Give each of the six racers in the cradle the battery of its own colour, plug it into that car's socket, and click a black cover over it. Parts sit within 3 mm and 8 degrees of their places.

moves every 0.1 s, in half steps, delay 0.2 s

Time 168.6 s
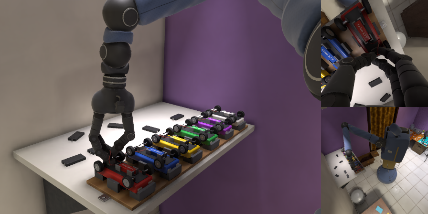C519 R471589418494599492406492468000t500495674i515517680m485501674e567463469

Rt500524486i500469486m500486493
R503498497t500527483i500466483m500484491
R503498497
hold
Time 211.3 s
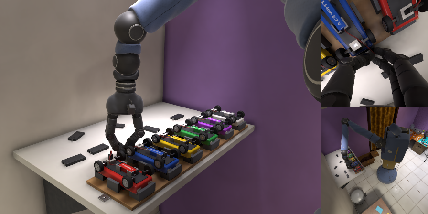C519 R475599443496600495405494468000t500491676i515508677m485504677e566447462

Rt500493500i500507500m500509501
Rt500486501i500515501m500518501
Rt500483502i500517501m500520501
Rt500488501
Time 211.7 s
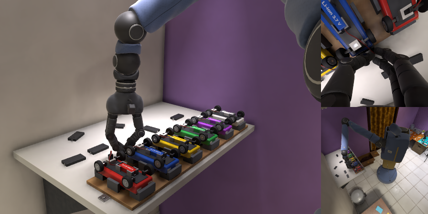C519 R475598443496600495405494468000t500488675i515511677m485508678e566447462

Rt500490501
Rt500491501m500503500
Rt500490502
Rt500490502
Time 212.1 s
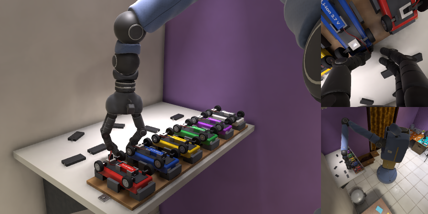C519 R475598443495600495405494468024t500478675i515525678m485525678e566447462

Rt500489503
Rt500488503
Rt500488503
Rt500487503
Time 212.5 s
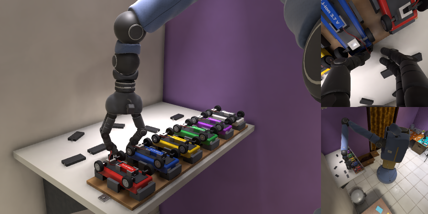C519 R475598444495600495406494468026t500477675i515526678m485526678e566447462

Rt500487503
R507498496t500486503
R503498497t500486503
R497498495t500486503
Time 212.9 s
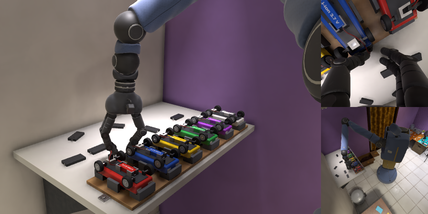C519 R474598444495600495406494468027t500476676i515526678m485526678e566447462

R492494491t500487503
R486488490t500489502
R480480490t500492501
R483476501502490499500t500497500
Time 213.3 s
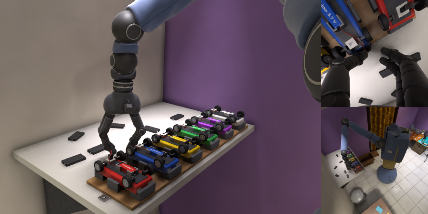C519 R472598443495600495406494468035t500468678i515526678m485526678e565448463

R496482528504466499500t500506499
R508490550505446497500t500510499e486472485
R515492561507438498500t500509499e483468480
R515490555507442498500t500506499e484472483
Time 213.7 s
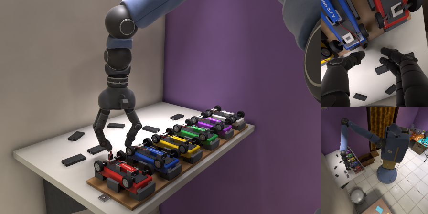C519 R470595446497600496412496452038t500465678i515526678m485526678e562444460

R511490541505454497500e487482488
R508492528504470499500e488492492
R505496512
hold
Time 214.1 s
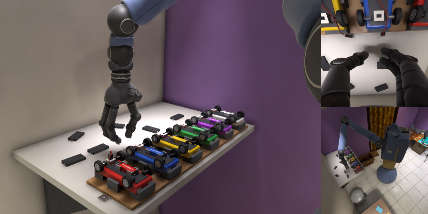C519 R473594457500600500436500423030t500473677i515526678m485526678e560438457

R502498499500500500500
hold
hold
hold
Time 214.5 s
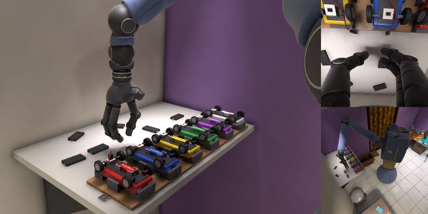C519 R473594458500600500439500421030t500473677i515526678m485526678e560438457

hold
hold
hold
hold
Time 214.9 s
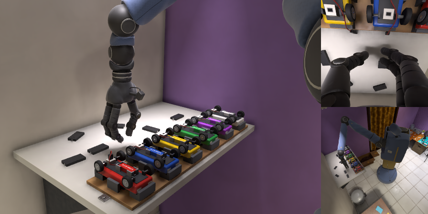C519 R473594458500600500439500421030t500473677i515526678m485526678e560438457

hold
R489496482
R477496466
R465498450
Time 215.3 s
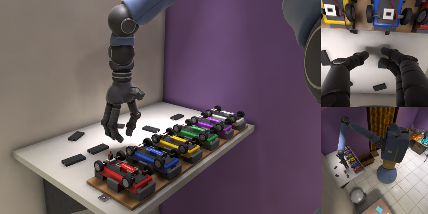C519 R472594457500600500439500421030t500473677i515526678m485526678e559438457

R461498442
R459498442e452514500
R461496444
R470496455
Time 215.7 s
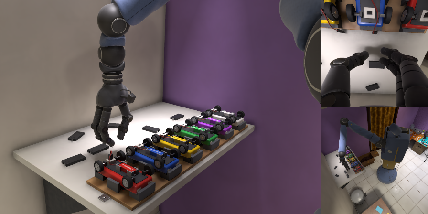C519 R464594446500600500439500421030t500473677i515526678m485526678e551441457

R481496467
R491496483
hold
hold
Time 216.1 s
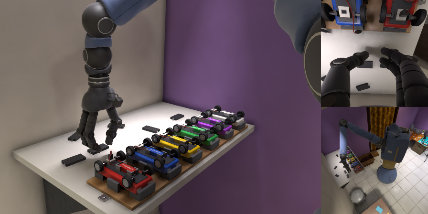C519 R459593439500600501439500421030t500473677i515526678m485526678e545441456

hold
Rt500492500i500508500m500508500
hold
hold
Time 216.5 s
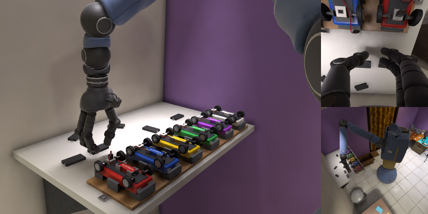C519 R458593439500600500439500421032t500472677i515527678m485527678e545441456

hold
hold
Ri500501500m500501500
R510498501496500501500
R527502506488500505500
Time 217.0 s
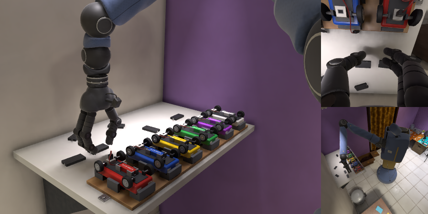C519 R459593439500600500439500421046t500465677i515534678m485534678e545441456

R543504511483500507500e570516523
R553506512478500510500e569498508
R553508510478500510500e564492503
R552512507481500509500e562506508
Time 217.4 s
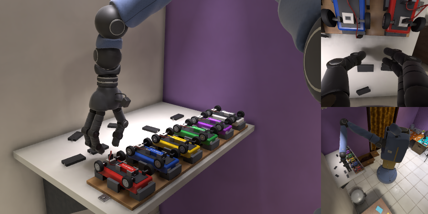C519 R466595441495599488439488422047t500465677i515534678m485534678e558442459

R546518501484500505500e555526519
R535524494491500503500e537534522
R521518492e514526515
R510506495
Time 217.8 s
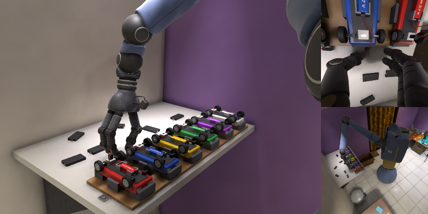C519 R475600441490597477440476424047t500465677i515534678m485534678e570445461

hold
hold
hold
R501498498t500506500i500494500m500494500
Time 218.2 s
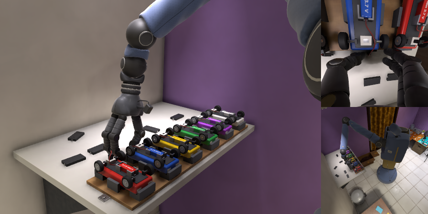C519 R476601441490597477440476424047t500465677i515534678m485534678e571446462

R499500498
Rt500506500
Rt500506500i500494500m500494500
Rt500506500i500494500m500494500
Rt500506500i500494500m500494500
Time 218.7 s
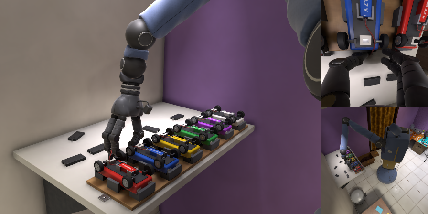C519 R475601441491597477440476424034t500472677i515528678m485528678e570446462

Rt500506500i500494500m500494500
Rt500506500i500494500m500494500
R502498499t500506500i500494500m500494500
R502498499499500502500t500506500i500494500m500494500
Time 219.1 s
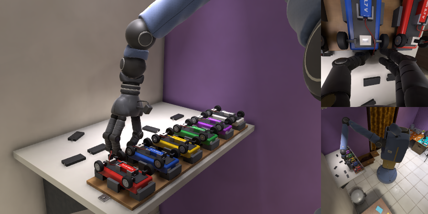C519 R476601441491597477440476424019t500479677i515521678m485521678e570446462

R502496499498500501500t500506500i500494500m500494500
R502496499498500501500t500506500i500494500m500494500
R502496499497500503500t500506500i500494500m500494500
Rt500500499i500499499m500494499
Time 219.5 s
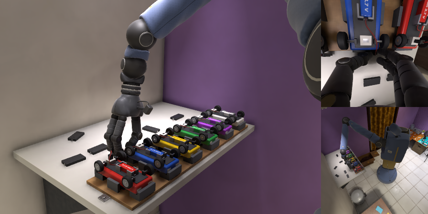C519 R476601441490596476440475424006t500486677i515515679m485514679e571446462

Rt500502499i500497499m500499499
R501494498t500509496i500492496m500495497
R500488500t500516493i500486495m500491496
R500482500t500520490i500482492m500487494
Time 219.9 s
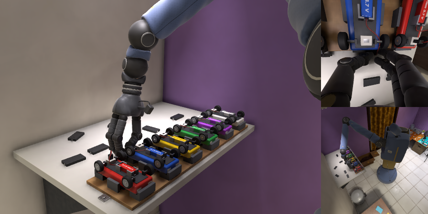C519 R476601441489596475441473424002t500487677i515514679m485509677e572447462

Rt500518491
Rt500516492i500481492m500493497
R501496498
hold
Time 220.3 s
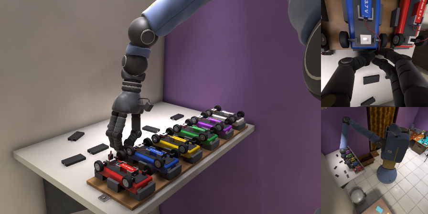C519 R476599441489596475441473424000t500491675i515514679m485502674e573445462

R502492499500502500500
R504472499502508499500
R508450502506516495500
R513436504511528493500
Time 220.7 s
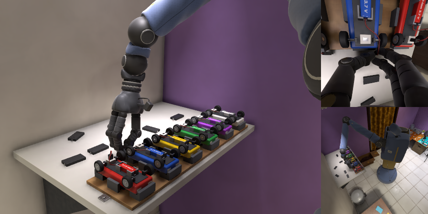C519 R476598441489596475440473425000t500491675i515514679m485502675e574444461

R520440502512538489500
R522454504512540489500e509466478
R522474504510540488500e500478485
R522492503507538490500t500515493i500480491e495492494
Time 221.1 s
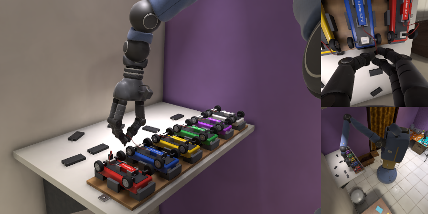C519 R478586442490598485423482439000t500491675i515514679m485502675e578435455

R522502503505536491500e494500500
R518512501504528493500
R510518501504518495500
R504514501
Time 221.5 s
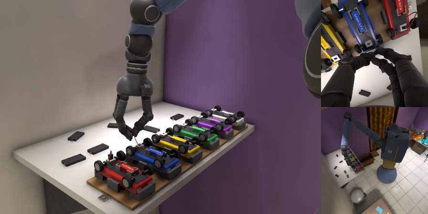C519 R483586444494599492407491463000t500491675i515514679m485502675e577433454

R502504501501502498500
hold
R503496497
hold
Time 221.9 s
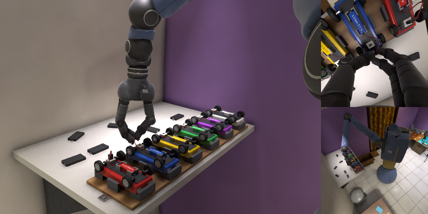C519 R484588444495600493406493467000t500491675i515514679m485502675e576435455

hold
R503498497
R505502497499502502500
R507504496
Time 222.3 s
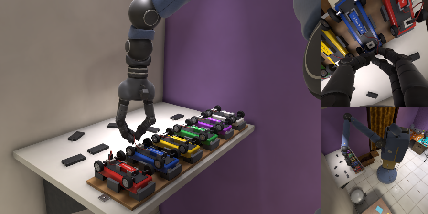C519 R484588444495600493406493467000t500491675i515514679m485502675e576435455

R511500493
R511496491
R512496489
R511498491
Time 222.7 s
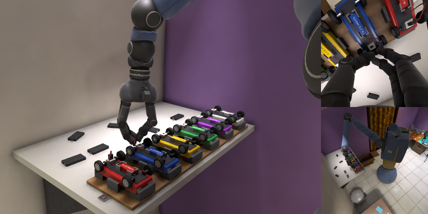C519 R485589443494600493406492467000t500491675i515514679m485502675e577435455

R511498491
R511496491
R508492494
R506488495t500514493i500479490
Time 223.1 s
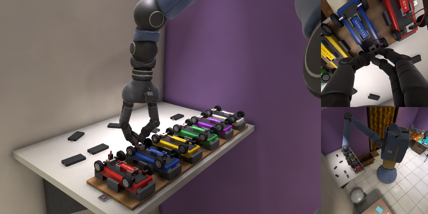C519 R487589442494600493406492467000t500491675i515514679m485502675e579434455

R503486497
R503486497
R506486495
R506488495
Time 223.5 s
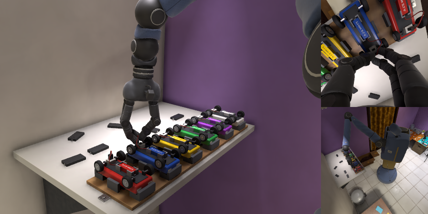C519 R488587442494600493406492468000t500491675i515514679m485502675e580433454

hold
hold
hold
R517496486
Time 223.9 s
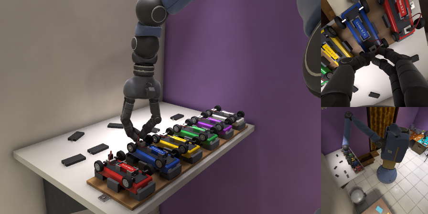C519 R488586441494600493406492468000t500491675i515514679m485502675e580432453

R529496473
R528504475t500515493i500487495m500495498
R517514486t500508496i500498500m500498499
R506512494t500503499i500501502m500501501
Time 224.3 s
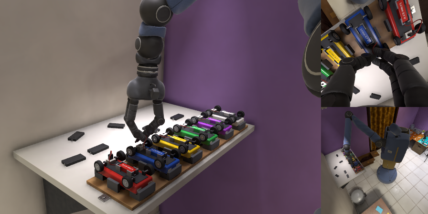C519 R492586438494600493406492467000t500494674i515503674m485503675e583431452

Rt500503499
hold
R502496499t500504499m500498500
R502494499m500499500
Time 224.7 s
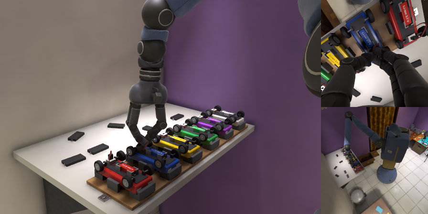C519 R493588437494600493406492467000t500495674i515504676m485505676e583432453

R501484498502500499500t500503499
R496474499t500502499
R484478505502500499500i500500501
R469490513t500501500i500501501m500500501e471504506
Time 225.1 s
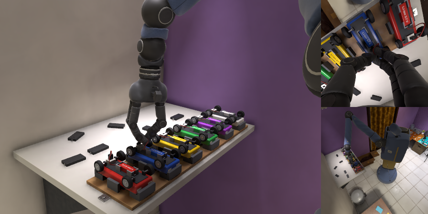C519 R492585438495600494406493467000t500495675i515504676m485505676e583431452

R459502519
R456506520
R458508521
R459510519
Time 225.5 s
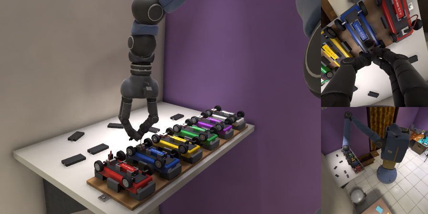C519 R483586442496600494406494467000t500494676i515505677m485505677e576433454

R467520511
R474532503
R484534497i500499500
R491532495t500502499
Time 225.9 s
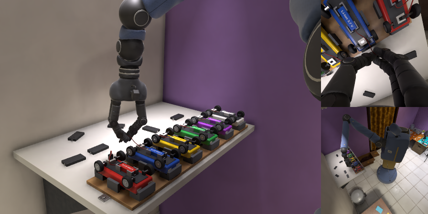C519 R477591444496600494406494467000t500494676i515505677m485505677e569439458

R497530495
R500526494t500503499m500499500e482522511
R501514496
R501502496
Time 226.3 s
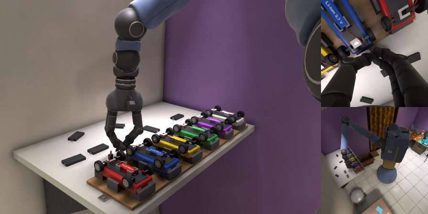C519 R475598444496600494406494467000t500494676i515505677m485505677e565444461

Ri500499500m500498499
Rt500504499
Ri500498499
Rt500504498
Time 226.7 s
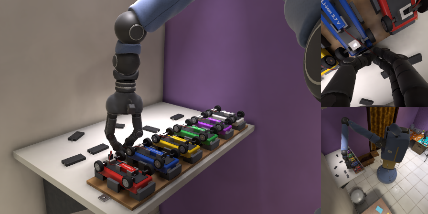C519 R475598443495600494406494467000t500495676i515505677m485505677e565444461

Rt500504498m500497499
hold
Rt500499499i500502500m500502500
Rt500488501i500511501m500512501
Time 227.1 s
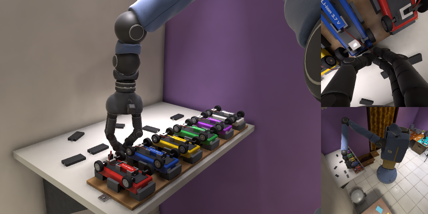C519 R475598443495600494406494467000t500495676i515505677m485504677e565444461

Rt500480501i500519501m500520501
Rt500480501i500520501m500520501
Ri500518501m500518501
Rt500491501i500516502m500515501
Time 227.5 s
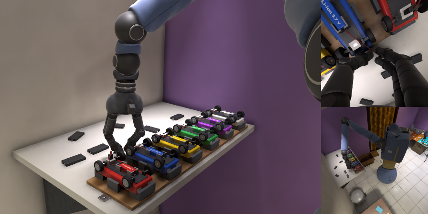C519 R475598443495600494406494467013t500481676i515516676m485517677e565444461

Rt500491502i500514502m500512502
Rt500491502i500511502m500509501
Rt500490502
Rt500490502m500504501
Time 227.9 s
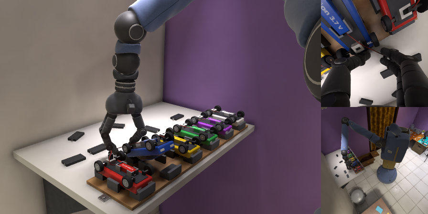C519 R475598443495600494406493467031t500477675i515529678m485531678e565444461

Rt500490502m500501501
Ri500501501m500499501
R503498497t500490502i500499500m500497500
R499498496t500490503i500497500m500496500
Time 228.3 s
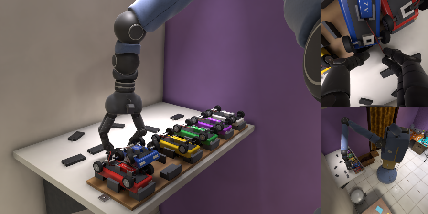C519 R474598443495600495406493467035t500475676i515532679m485532679e565444461

R494496494i500497500m500496500
R488492492i500497500m500496500
R480486492i500497501m500497500
R475478492500500500500i500498501m500498500
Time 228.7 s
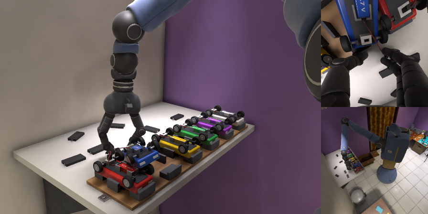C519 R473598443495600495406494467036t500468678i515528678m485527678e563445461

R486478512502482499500t500503499i500499500m500499500
R502486540506458500500t500506499
R512490556509442499500t500507499i500501500
R515490561507438498500t500505499i500502500e482470478
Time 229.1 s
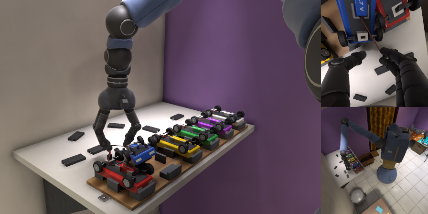C519 R470595446497600496412495453033t500468678i515524678m485524678e561443460

R513492552505446497500m500501500
R511492539505460497500
R506494521504478499500
R505496506m500501500
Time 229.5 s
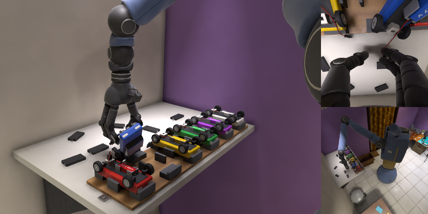C519 R473594458500600499438499422030t500473677i515527678m485525678e558436455

Rm500502500
R502496499500500500500
R501496498
Ri500499499
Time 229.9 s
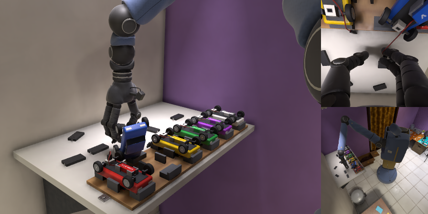C519 R473594458500600500439500421031t500473677i515527678m485526678e558436455

Ri500498499
hold
hold
Ri500498500
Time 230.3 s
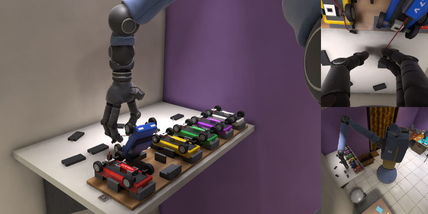C519 R473593458500600500439500421031t500473677i515526678m485526678e558436455

hold
hold
Ri500498500
hold
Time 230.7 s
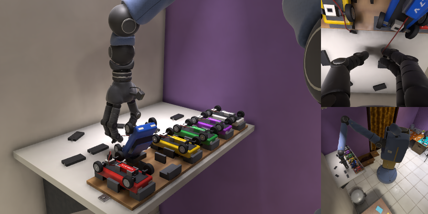C519 R473593458500600500439500421030t500473677i515526678m485526678e558436455

R495498488
R483498474
R471498458
R462496447m500500501
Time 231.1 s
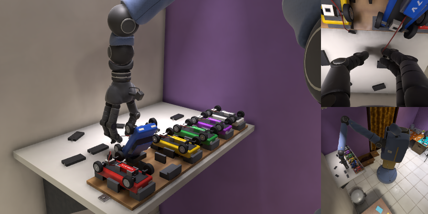C519 R470594455500600500439500421030t500473677i515525678m485526678e557436455

R459496442i500501500m500499500e454512501
R457496441m500499500
R465498450
R474498463
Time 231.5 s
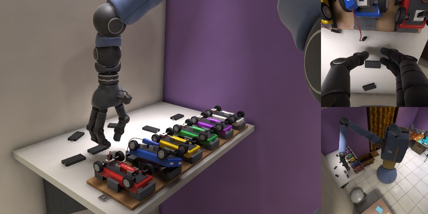C519 R462593445500600500439500421030t500473677i515525678m485526678e548438455

R486496479
R497496491
hold
hold
